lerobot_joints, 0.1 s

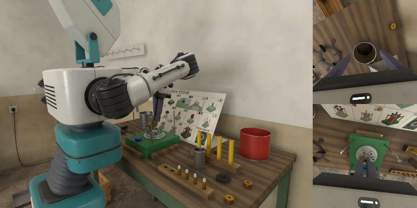R joints 106 2 -101 72 -60 91 68, 422 40 139, -22 -1 -98, 0 -100 1, 11. L joints 104 43 -103 68 101 -90 -81, 568 336 126, 0 0 -100, 97 -26 0, 118. Torso joints 320. Base. Camera -178 -694 398, 62 76 -18, 77 -64 -3
{"right_j1.pos": 106.2, "right_j2.pos": 1.6, "right_j3.pos": -100.5, "right_j4.pos": 72.1, "right_j5.pos": -60.0, "right_j6.pos": 90.7, "right_j7.pos": 68.0, "right_grip.pos": 8, "left_j1.pos": 104.0, "left_j2.pos": 42.7, "left_j3.pos": -103.3, "left_j4.pos": 67.6, "left_j5.pos": 100.6, "left_j6.pos": -90.4, "left_j7.pos": -81.4, "left_grip.pos": 92, "t1.pos": 319.5, "forward.pos": 0.0, "left.pos": 0.0, "turn_left.pos": 0.0}

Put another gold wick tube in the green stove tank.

{"right_j1.pos": 105.5, "right_j2.pos": 0.8, "right_j3.pos": -100.9, "right_j4.pos": 71.4, "right_j5.pos": -60.7, "right_j6.pos": 89.8, "right_j7.pos": 67.9, "right_grip.pos": 0, "left_j1.pos": 104.0, "left_j2.pos": 42.8, "left_j3.pos": -103.2, "left_j4.pos": 67.6, "left_j5.pos": 100.6, "left_j6.pos": -90.4, "left_j7.pos": -81.4, "left_grip.pos": 92, "t1.pos": 319.6, "forward.pos": -0.1, "left.pos": 0.0, "turn_left.pos": 0.0}
